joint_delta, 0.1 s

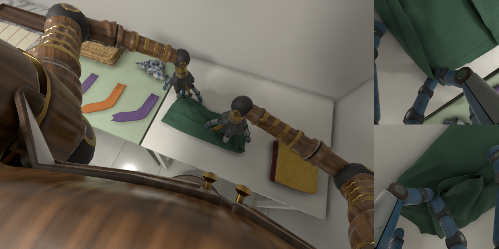R joints 44 47 -109 110 43 -91 74, 484 -46 48, 0 0 -100, 100 0 0, 0, tips 0 -21 177, 115 0 177, 0 -2 176, -116 0 177. L joints 46 79 -125 95 73 -57 57, 625 270 40, 0 0 -100, -100 0 0, 0, tips 0 9 179, 116 0 177, 0 -9 181, -116 0 177. Torso joints 494. Base. Camera 93 24 915, 38 15 -91, 37 -93 0

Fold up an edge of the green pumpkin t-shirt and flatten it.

R500500500499500500500500t500519489i500500500m500472478r500500500 L505505502511501495502500t500474482i500500500m500538470r500500500 B500500500
